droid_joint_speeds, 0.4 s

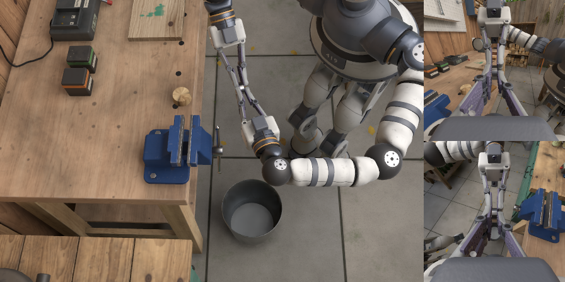R joints 142 52 83 113 -58 -55 -3, 404 -63 1070, 31 66 -69, 91 -42 0, 9. L joints 96 26 113 69 -22 -77 -75, 421 -27 1051, -42 -91 -6, -91 42 -1, 11. Torso joints 411. Camera 839 434 2064, -24 -37 -90, -74 67 -8

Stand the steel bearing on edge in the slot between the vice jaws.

[0.00, 0.00, 0.00, 0.00, 0.00, 0.00, 0.00, 1.00, 0.00, 0.03, 0.00, -0.04, 0.01, -0.06, -0.01, 0.77, 0.000]
